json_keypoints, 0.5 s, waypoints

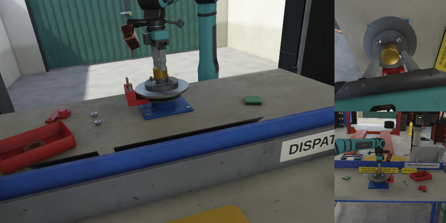R 389 -439 161, 0 0 -100, 99 -11 0, 63. Camera 1168 -785 371, -82 38 -42, 45 89 -8
{"arm": {"points": [388.6, -438.8, 281.0, 347.5, -434.2, 161.0, 430.1, -443.3, 161.1]}}

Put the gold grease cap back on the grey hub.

{"arm": {"points": [388.8, -438.6, 298.9, 347.7, -434.1, 178.8, 430.3, -443.1, 179.0]}}
